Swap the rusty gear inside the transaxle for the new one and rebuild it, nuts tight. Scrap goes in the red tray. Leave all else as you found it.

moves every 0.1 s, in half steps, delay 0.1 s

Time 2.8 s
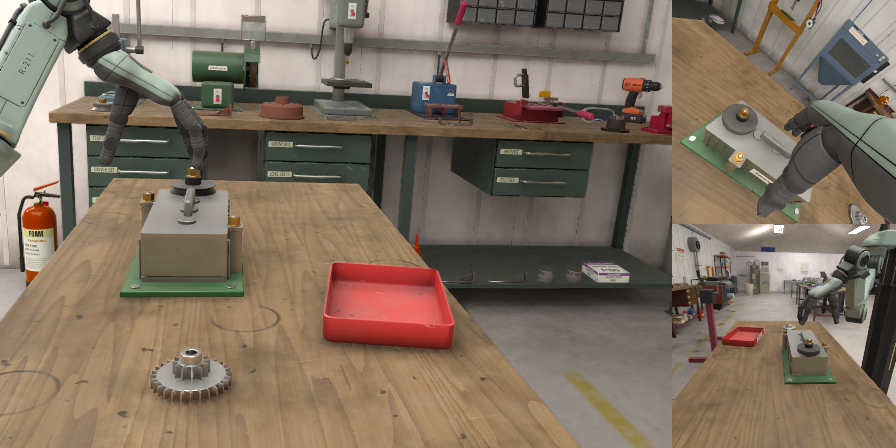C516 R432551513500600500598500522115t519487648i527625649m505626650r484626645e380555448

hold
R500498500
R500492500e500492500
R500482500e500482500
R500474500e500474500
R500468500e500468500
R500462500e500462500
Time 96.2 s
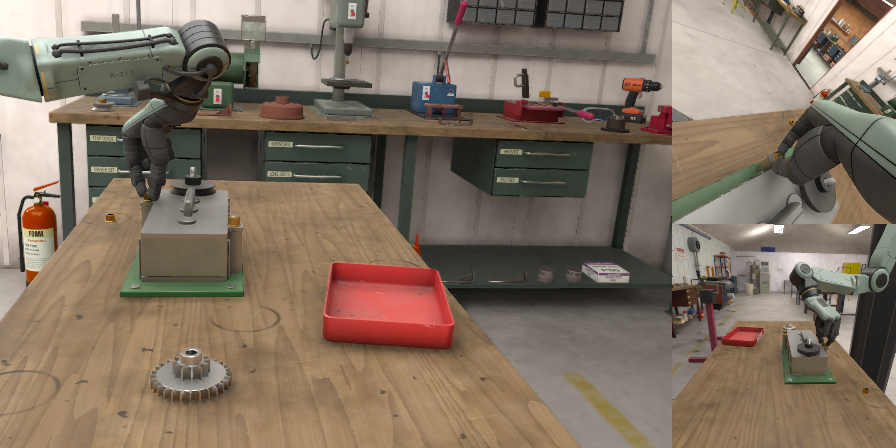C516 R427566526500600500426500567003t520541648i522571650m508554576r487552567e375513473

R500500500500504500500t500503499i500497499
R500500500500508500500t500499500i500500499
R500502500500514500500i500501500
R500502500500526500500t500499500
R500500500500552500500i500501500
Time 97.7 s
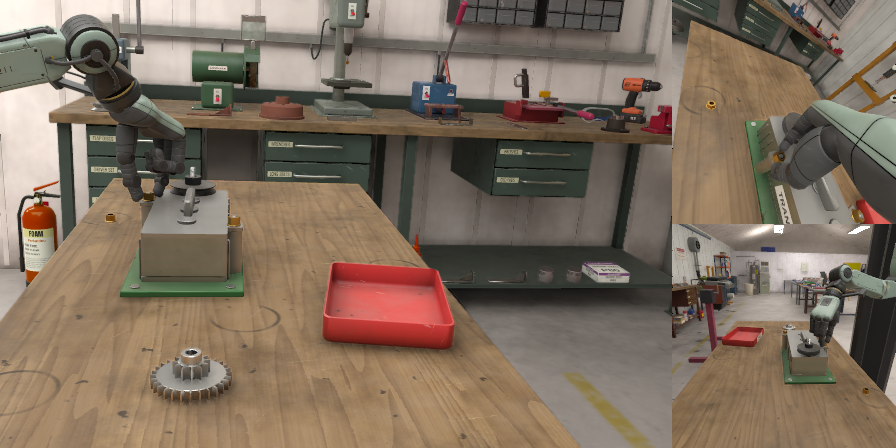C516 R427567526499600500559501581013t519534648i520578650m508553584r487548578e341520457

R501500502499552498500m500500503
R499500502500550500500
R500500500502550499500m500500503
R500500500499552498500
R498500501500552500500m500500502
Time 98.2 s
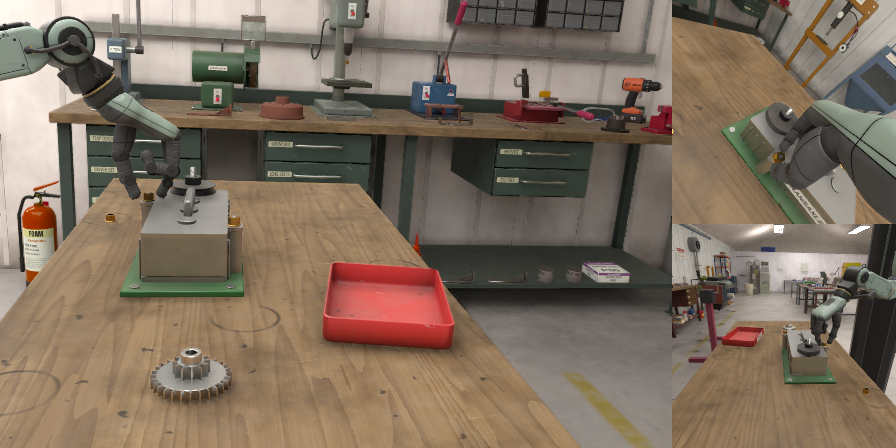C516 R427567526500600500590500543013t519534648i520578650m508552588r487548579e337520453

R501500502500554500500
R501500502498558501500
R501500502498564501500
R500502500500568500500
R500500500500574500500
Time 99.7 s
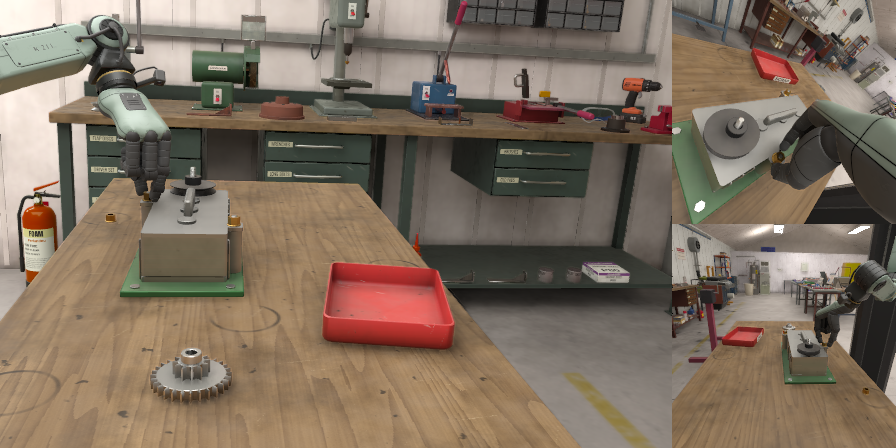C516 R427566526500600500565500424012t519534648i521578650m508552589r487548579e355517476

R500500500500494500500t500504500i501495500
R500500500500492500500t500503500i501495500
R499500498500490500500t500501500i500498500
R499500498500482500500t501506498i501495498m500500498r500500498
R500502500500454500500t501510497i501491497m500500496r500500496
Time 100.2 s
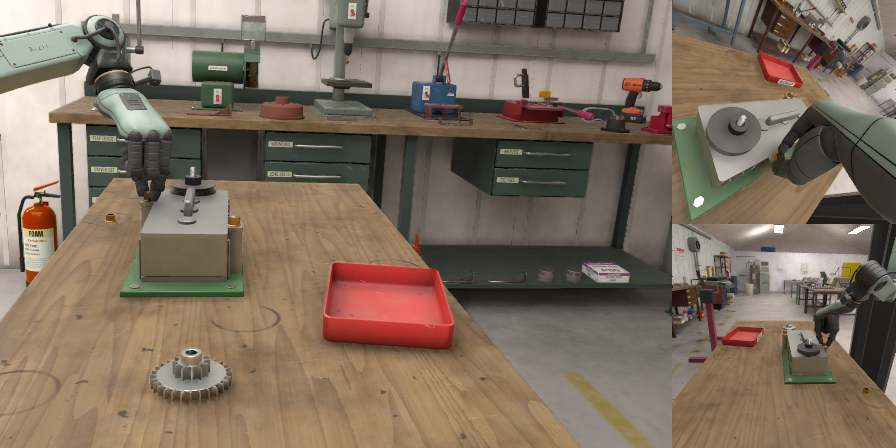C516 R427566526500600500573500431004t520540649i521572650m508553589r487548579e353518474

R498502501500428500500t501512496i502489496
R498500499502420499500m500500496r500500496
R499500498502422499500i502489496m500500496r500500497
R500500500502428499500m500500496r500500497
R500500500502434499500m500500496r500501497
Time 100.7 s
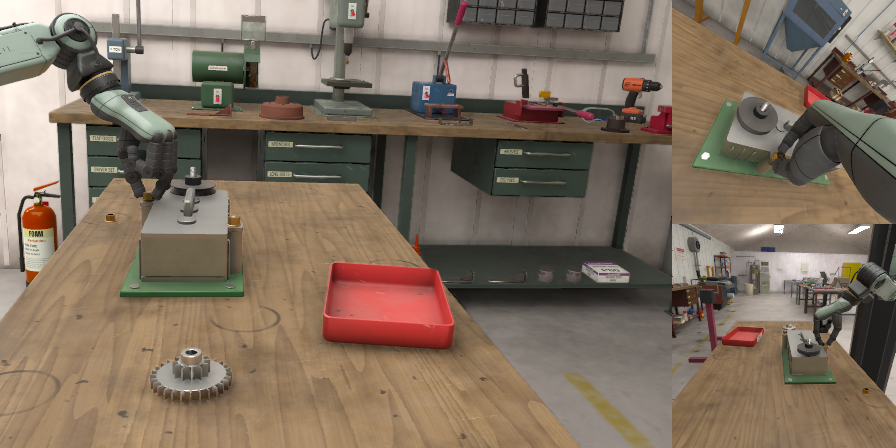C516 R427567526499600499599501488002t520541648i522571650m508553583r487548573e344520461

R500498500502438499500
R499498498502442499500m500500496r500501497
R500500500502444499500
R500500500502448499500m500501497r500501498
R500498500502450499500
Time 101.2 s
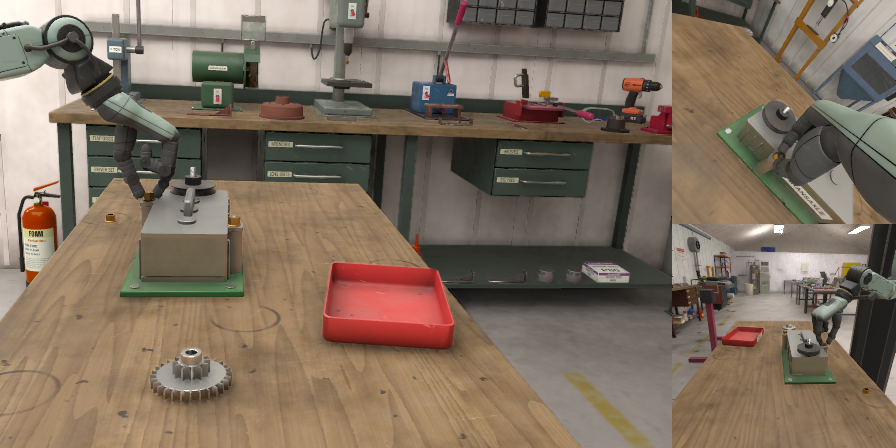C516 R427567526499600500590501543002t519541648i522571649m508553577r487549569e337520454

R500500500500450500500r500502499
R500500500500448500500
R500498500500448500500
R500500500500446500500
R500500500500442500500
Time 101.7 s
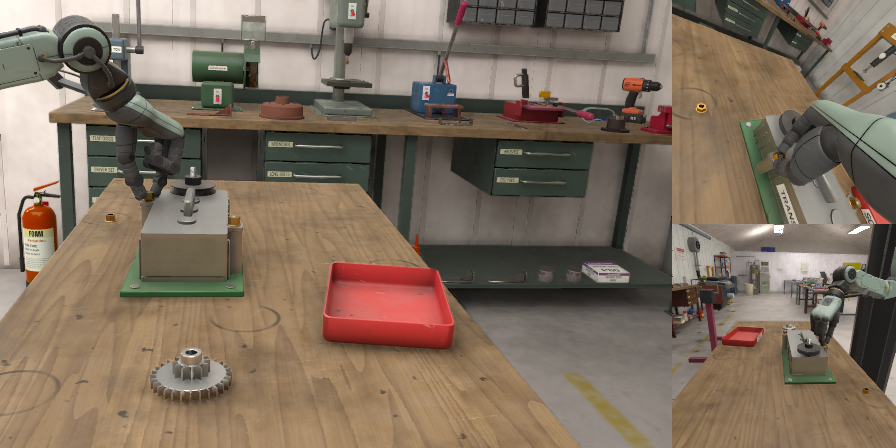C516 R427567526500600500560500580002t519541648i522571649m508554576r487552568e339520456

R500500500501436502500
R499500498501432502500
R499500498500426500500
R500500500500420500500
R500500500501416502500
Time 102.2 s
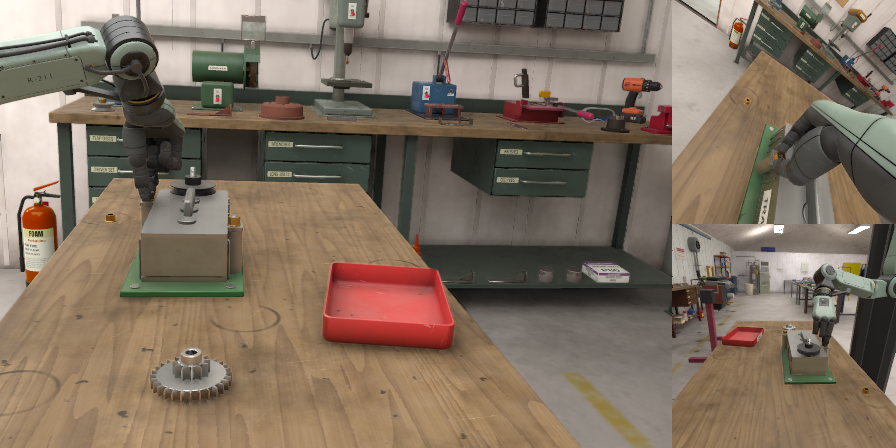C516 R427567526501600500499500600002t519541648i522571649m508554576r487552568e351520461

R500500500499412502500
R500500500498410501500
R500500500498416501500
R500500500499448502500
R500500500501482502500
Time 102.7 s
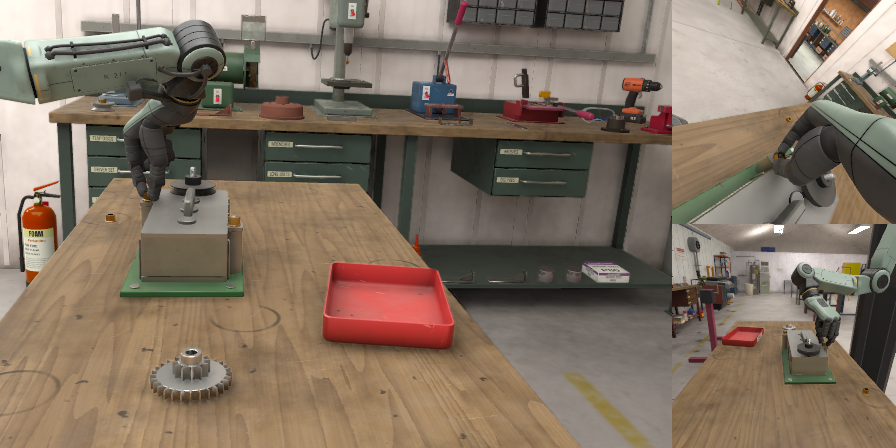C516 R427567526500600500428500570002t519541648i522571649m508554576r487552568e373514472

R498498499500498500500
hold
hold
R500500500498504501500t502508498i501492498r500500499
R500500500500508500500t501503499i501497499r500500499
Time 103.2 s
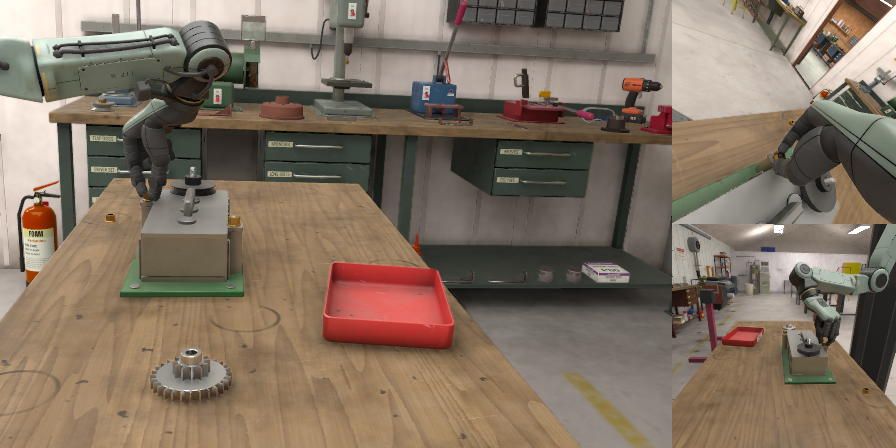C516 R427567526499600500426499568002t519541648i522571649m508554576r487552568e376513473

R498500501500516500500t500499500i500501500r500500501
R498500501499526498500r500500501
R499500498499550498500t500499500
R499500498500576500500i499501500
R500500500500588500500t500497500i499503500
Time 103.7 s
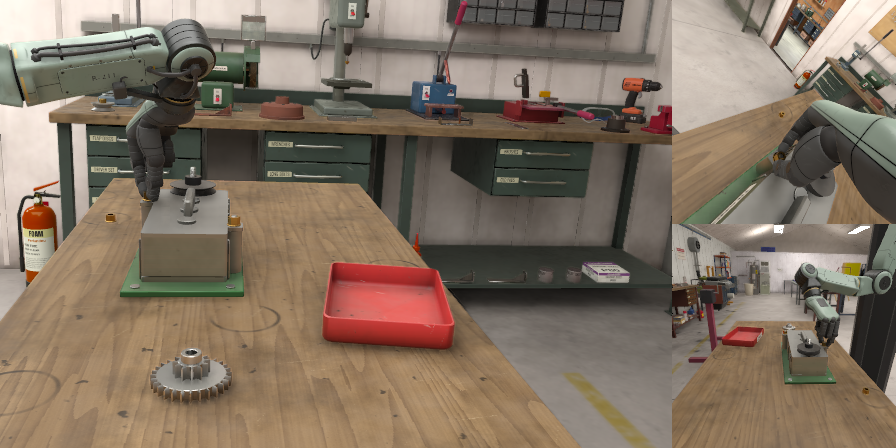C516 R427567526500600499451500587005t518539648i522573650m508554576r487552568e370515470

R500500500502588499500
R500500500501584498500i500503500
R500500500499578498500i500501500m500500501
R500500500499572498500t501499500m500500502r500498503
R500500500499568498500t501498500i500501500m500500505r500497507
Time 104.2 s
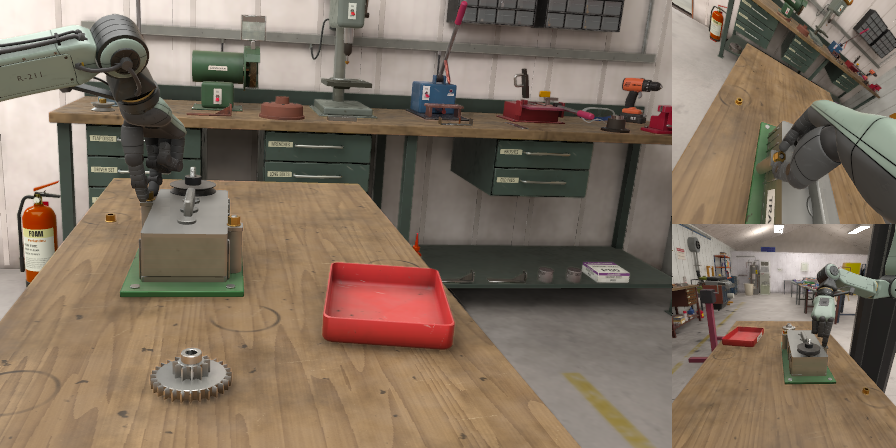C516 R427567526499600500527501596010t518537648i521577650m508554577r487552568e349520460

R498500501499562498500t501498501m500500506r500497508
R498500501501558498500m500497507r500499507
R500500500501554498500i499501500m500498506
R501500502499552498500m500500506r500500503
R501500502499550498500
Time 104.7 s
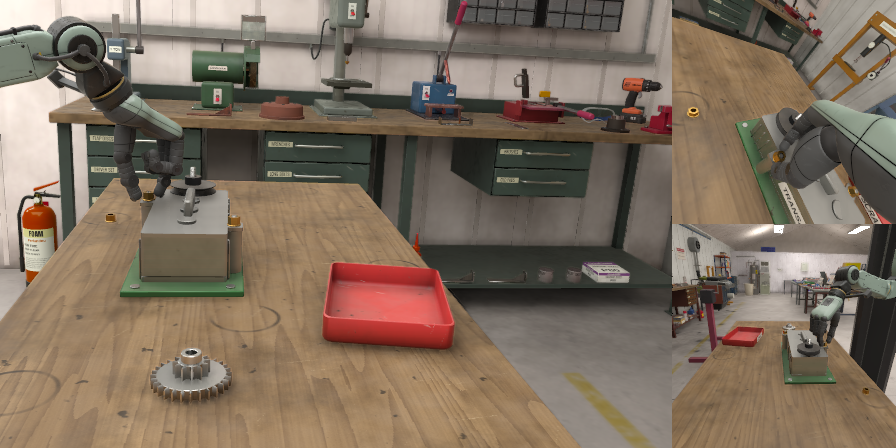C516 R427567526499600500574500567011t519534649i521578650m508551586r487548578e338520455

R500500500499550498500
R500500500500552500500
R500500500500552500500t500499500
R501500502500554500500
R501500502498558501500
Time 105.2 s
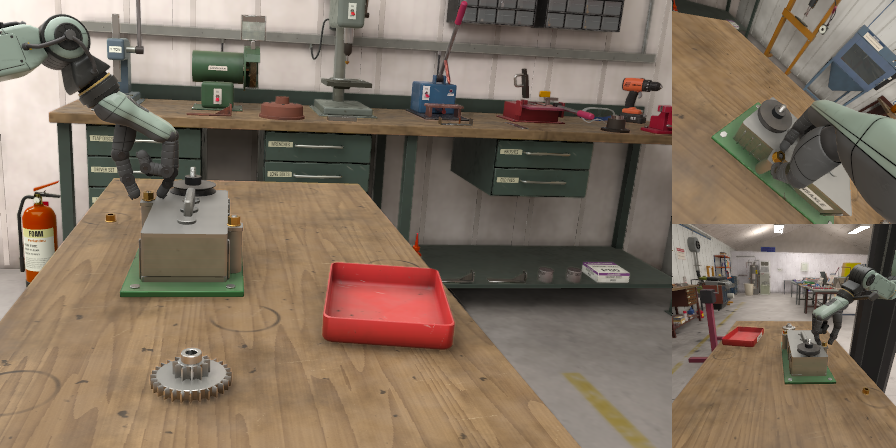C516 R427567526500600500597500524013t519534649i520579650m508553589r487548580e338520453

R501500502498564501500
R498500501500568500500
R498500501500574500500
R501500502499578502500
R501500502499582502500
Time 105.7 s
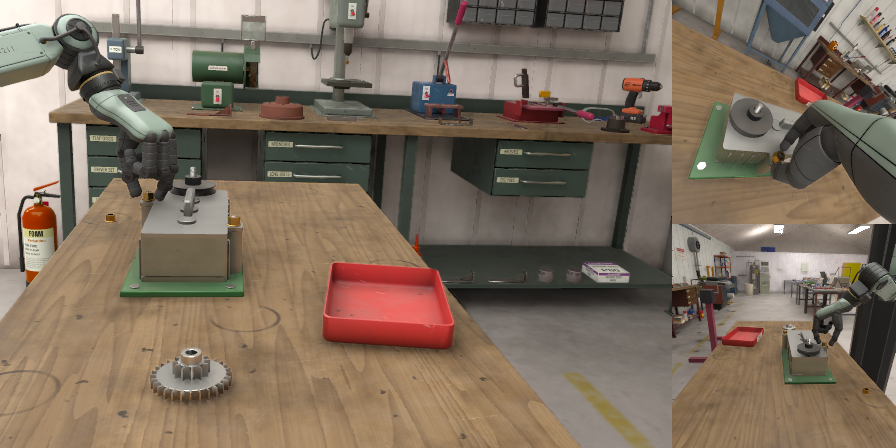C516 R427567526501600501592500461013t519533649i520579650m508553589r487548580e345520462

R501500502499580502500
R500500500499550502500
R500500500
hold
hold
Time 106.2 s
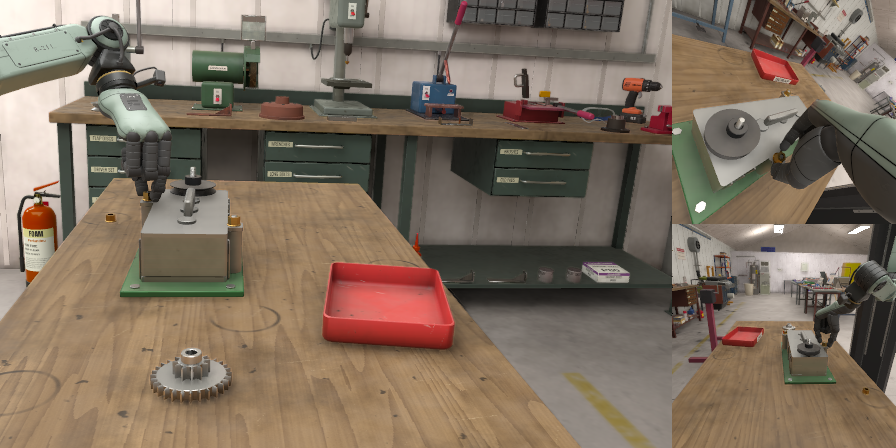C516 R427567526500600500565500424013t519533649i520579650m508553589r487548580e355518476

hold
Rt500502500
R501502502500496500500t500506500i500496501
R500500500500494500500i501493501
R499500498500492500500t500505500i500495500
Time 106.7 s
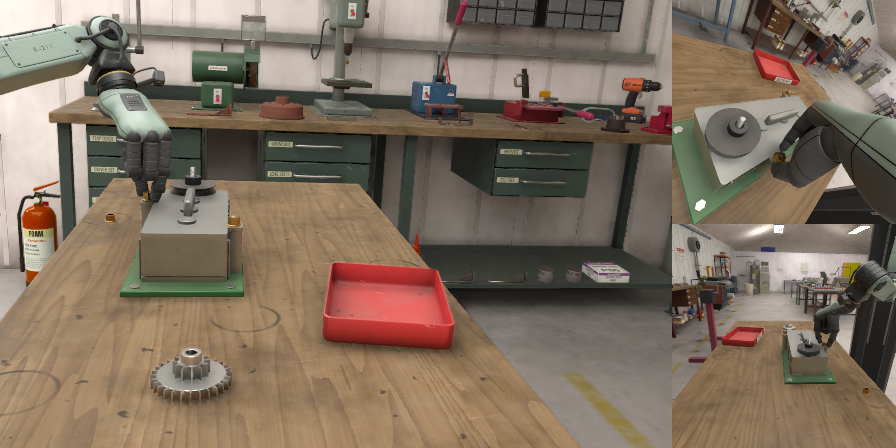C516 R427567526500600500567500426009t519537649i520577651m508553589r487548580e354518476

R499500498500490500500t500505500i501494500
R500500500500482500500t501503499i501495499
R500500500500456500500t501507497i502491497m500500498r500501498
R500500500500430500500t501511496i502487495m500500496r500500496
R500500500502420499500t501512496
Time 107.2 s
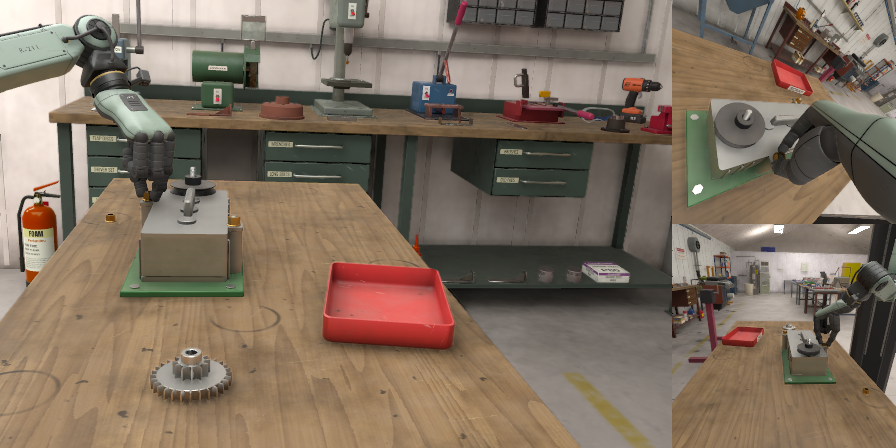C516 R427567526499600499584500446003t519540648i522571650m508553588r487549578e351519471

R500498500502422499500m500500496r500500496
R498498501502426499500m500500496r500500497
R498500501502432499500i502488496m500500496r500500497
R499498498502438499500m500500496r500501497
R499498498502442499500
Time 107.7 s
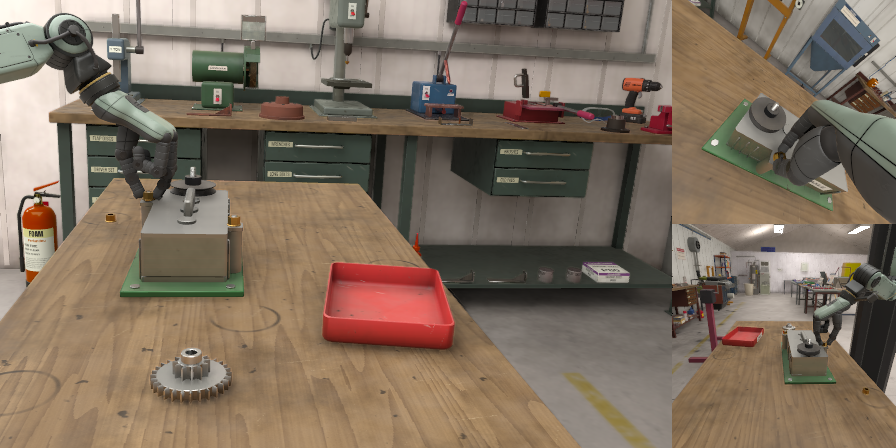C516 R427567526499600499599501512002t519541648i521571650m508553581r487548573e341520456

R500500500502444499500t502511497m500500497r500501497
R500498500502448499500m500500497r500501497
R499498498502450499500
R500500500502450499500m500501498r500501498
R500500500502448499500
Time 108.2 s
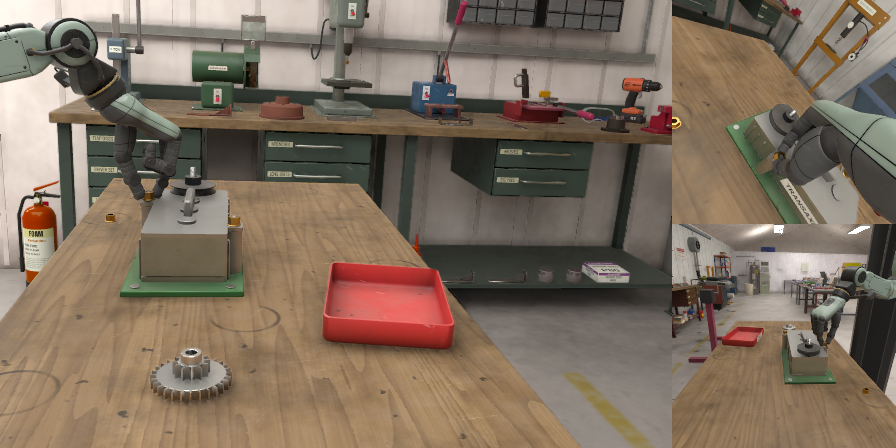C516 R427567526500600500580500559002t520541648i521571650m509553577r487550569e337520454

R500498500500448500500
R500498500500446500500
R500500500501442502500
R499500498501436502500
R499500498500432500500
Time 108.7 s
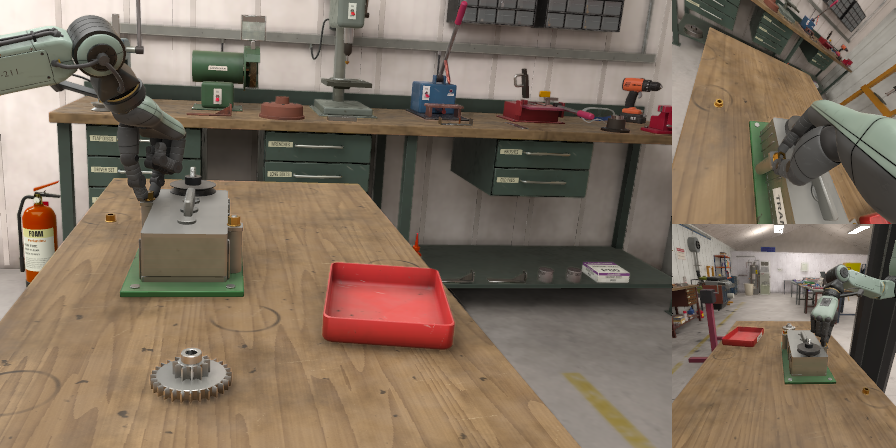C516 R427567526500600500540500592003t519541648i521571650m509554576r487551568e342520457

R500500500500426500500
R500500500498420501500
R500500500499416502500
R500500500499412502500
R499500498498410501500
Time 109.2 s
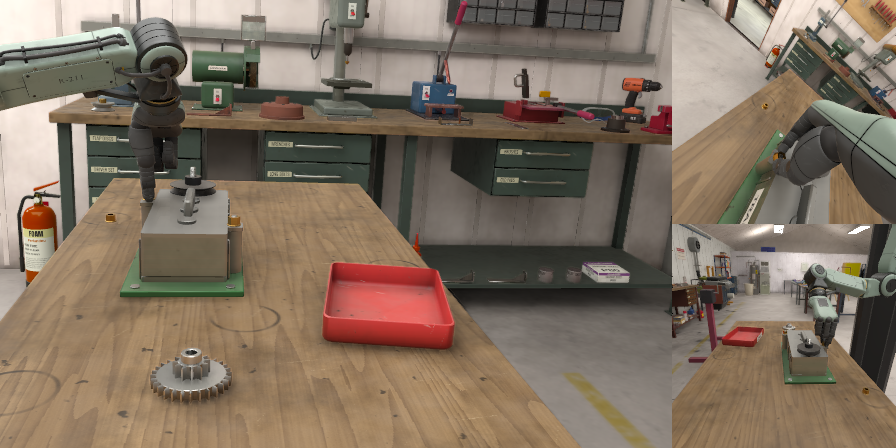C516 R427567526500600500467500594003t519541648i521571650m509554576r487551568e361518465

R500500500498416501500
R500498500499446502500
hold
hold
hold
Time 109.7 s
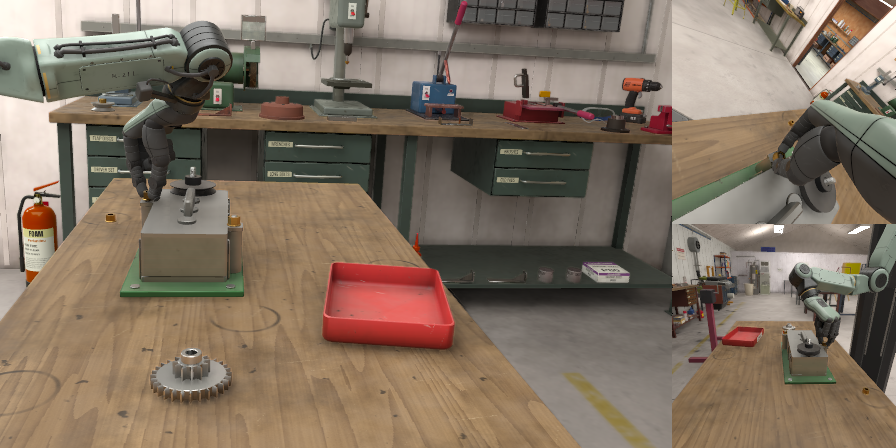C516 R427567526499600500426499567003t520541648i521571650m509554576r487551568e376513473

hold
R499500498500504500500t501508498i501491497r500501500
R499500498500508500500t500503499i500497499r500501500
R499500498499516498500t500499500i500501500r500499500
R500500500499526498500r500499500
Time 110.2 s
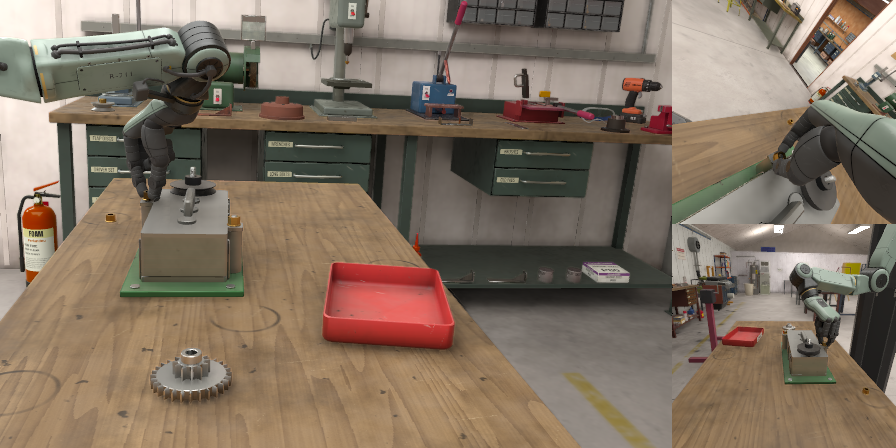C516 R427567526499600500429500570004t519540648i521572650m509554576r487552568e375513473

R500500500500550500500t501499500
R500500500500576500500t501499500i500501500
R498500499500588500500t501497500i500503500
R498500499502588499500t500495500i499505500m500499503r500499503
R500500500501584498500t500495500i499506499m500498505r500499506
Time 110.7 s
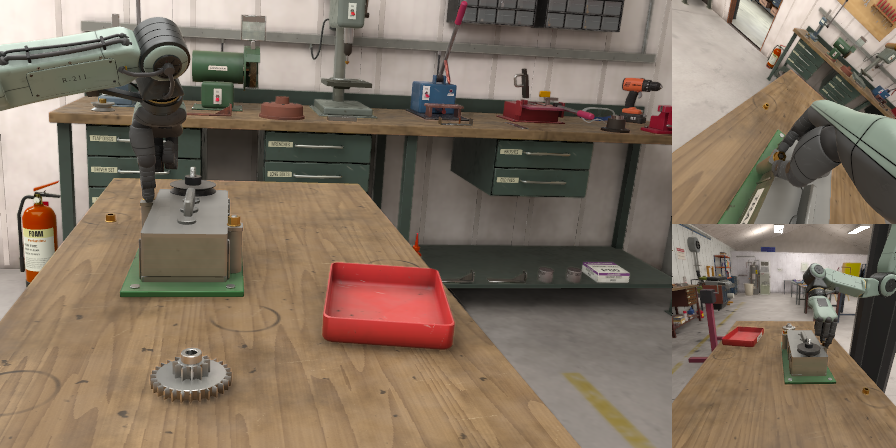C516 R427567526499600499482500598008t520537648i521575650m509554576r487551568e361518465

R500500500499578498500t500497501i499503500m499499509r500499506
R500500500499572498500m499501506r500499507
R500500500499568498500m500500504r500499506
R498500501499562498500m500500503
R498500501499556498500m500500503r500500502
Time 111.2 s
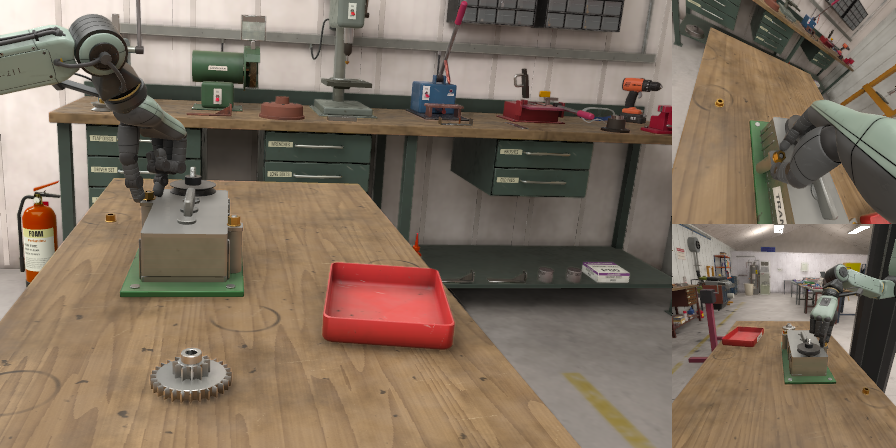C516 R427567526499600500550501587014t519533649i520579650m508553585r487548578e343520458

R499500502501554498500m500500503r500500501
R501500502499552498500m500500503
R500500500500550500500
R500500500500550500500
R500502500499552498500
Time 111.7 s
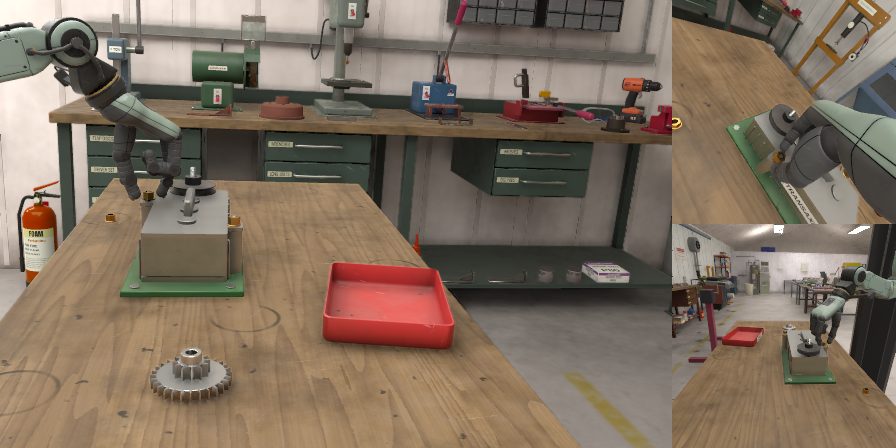C516 R427566526499600500586500552013t519533649i520579650m508552589r487548579e337520454

R498502501499552498500
R499500502500554500500
R501500502501558502500
R502500501500564500500
R500500500498568501500
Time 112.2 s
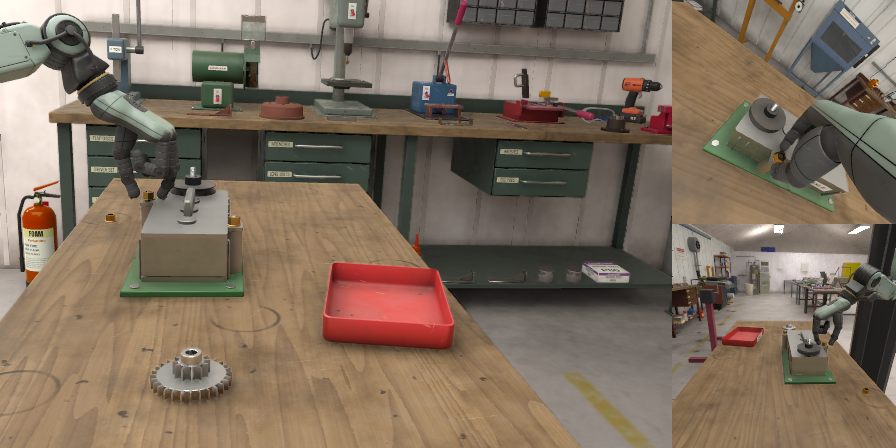C516 R427567526500600501600500501013t519533649i520579650m508552589r487548579e340520456

R501500502498572501500
R501500502499578502500
R500500500499582502500
R500500500499580502500
R501500502499550502500
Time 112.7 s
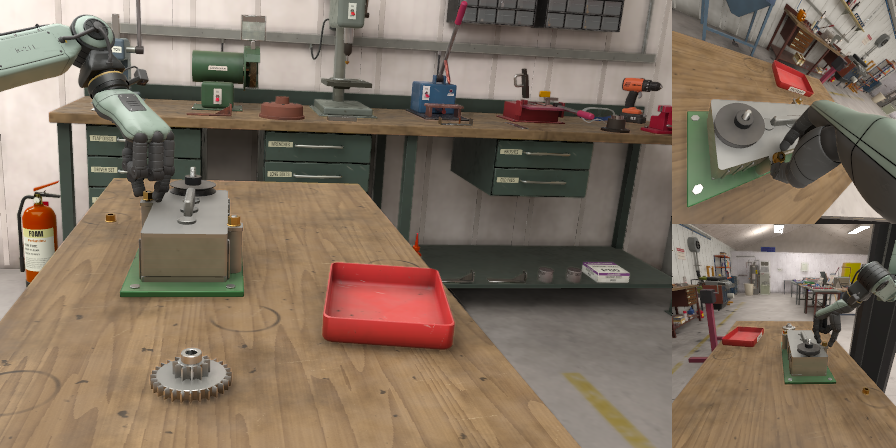C516 R427567526501600501576500435013t519533649i520579650m508552589r487548579e351519470

hold
R498500499499502502500
hold
Rt500503500i500498500
R501500502500498500500t500507500i501495500
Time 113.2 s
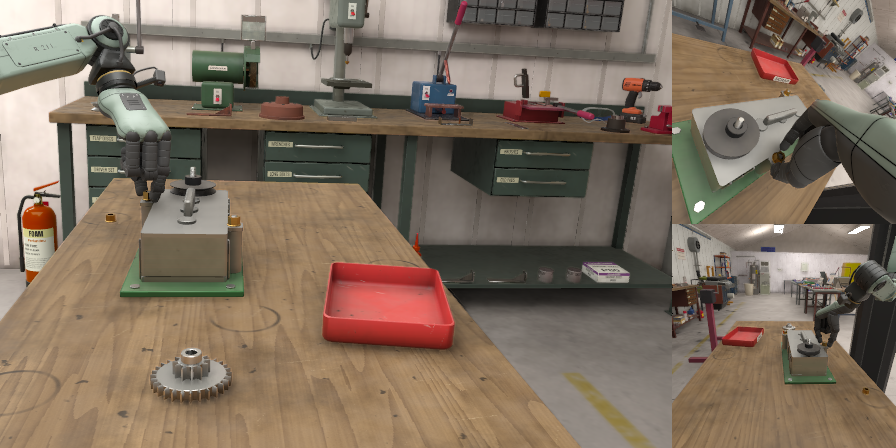C516 R427566526500600500565500424013t519534649i520579650m508552589r487548579e355517476

R500500500500496500500i501495500
R500500500500494500500t500506500i501494500
R499500498500492500500t500504499i500495500
R499500498500490500500i500498499
R500500500500482500500t501508498i501494498m500500498r500500498
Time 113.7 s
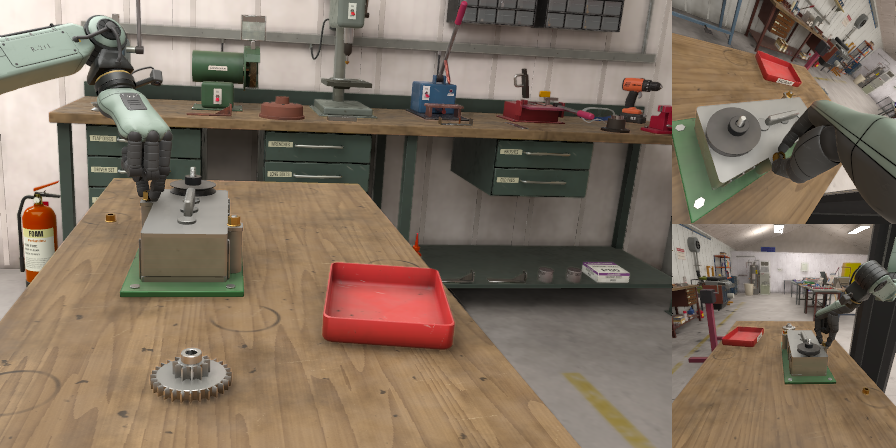C516 R427566526500600500569500428004t520540649i521573651m508552590r487548579e354518475

R500502500500456500500t501512496i502490496m500499496r500500496
R499500498502428499500t501514496i502489497
R499498498502420499500i502488497m500500496r500500496
R499498498502422499500m500500496r500500497
R500500500502428499500i501488496m500500496r500500497
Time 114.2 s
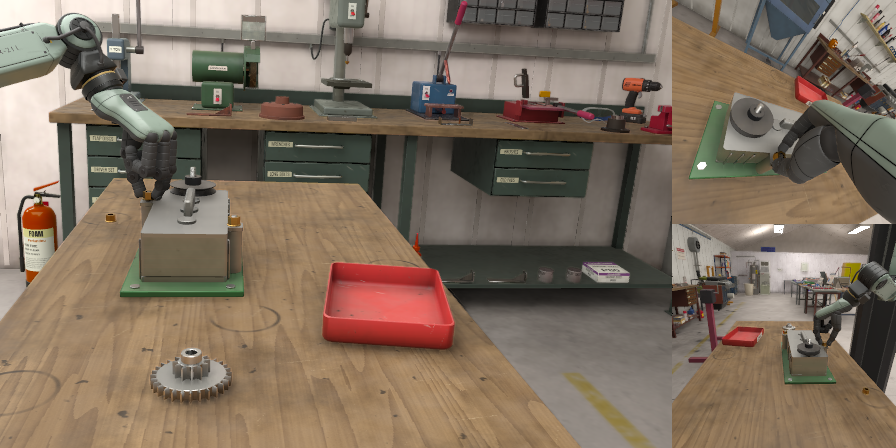C516 R427567526499600500596501474001t520542649i522572650m508552585r487548574e346520464

R500500500502432499500m500500496r500501497
R499500498502436499500
R499500498501442498500m500500496r500501497
R500500500501446498500
R500500500502448499500m500501497r500501497
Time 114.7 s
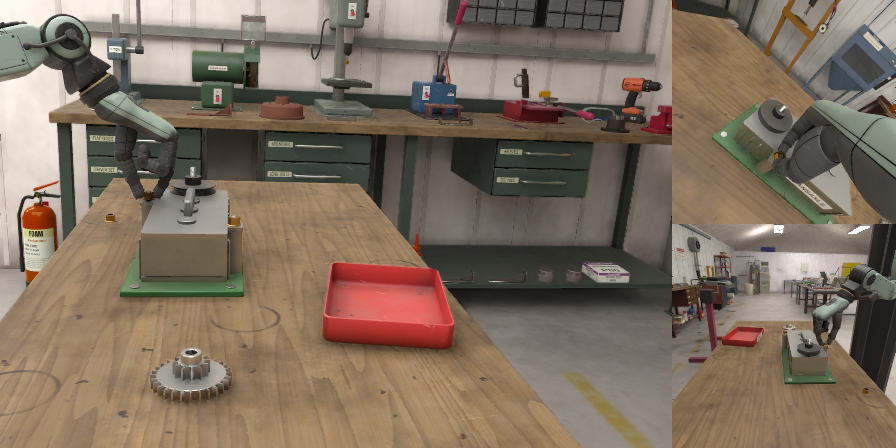C516 R427567526500600499594500533001t519542649i521572650m508552579r487550570e338520454

R500500500501448502500
R500500500501450502500
R502500499502450499500m500501499r499501499
R500500500502448499500
R500500500500444500500
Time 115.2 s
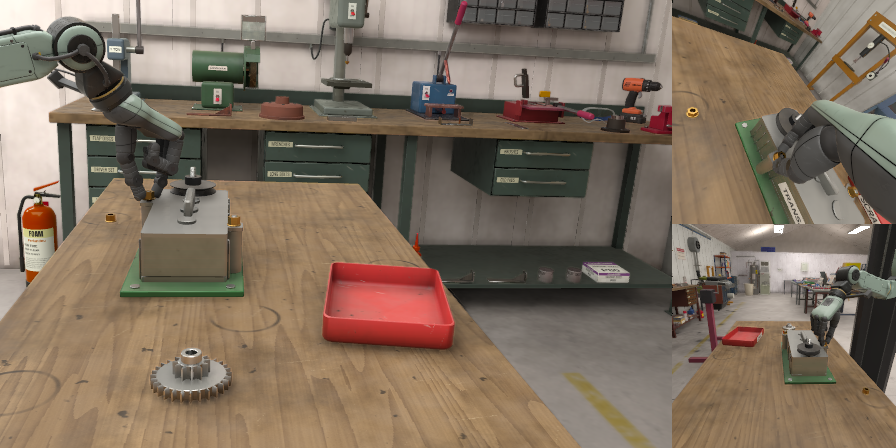C516 R427567526500600500567500574002t519542649i521572650m508554576r486551567e337520455

R502500499500442500500
R502500499500438500500
R500500500498432501500
R500500500499426502500
R500500500501420502500
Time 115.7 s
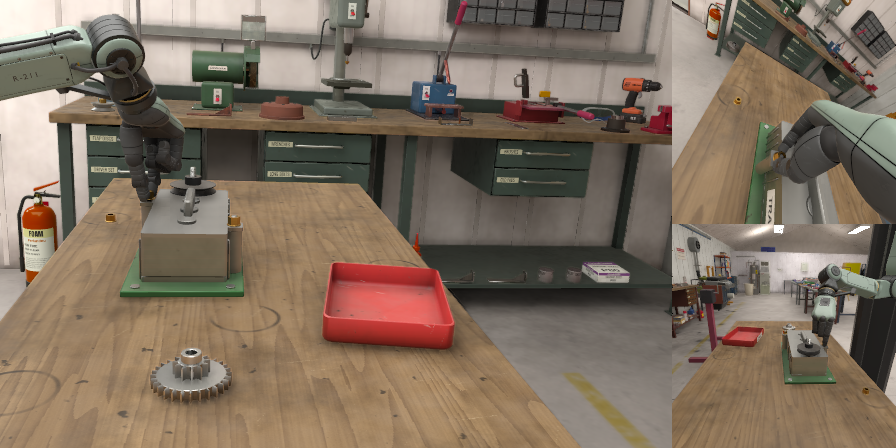C516 R427567526501600500514500599002t519542649i521572650m508554576r486551567e348520460

R500500500501416502500
R500500500498412501500
R500500500498408501500
R500500500499414502500
R500500500499448502500
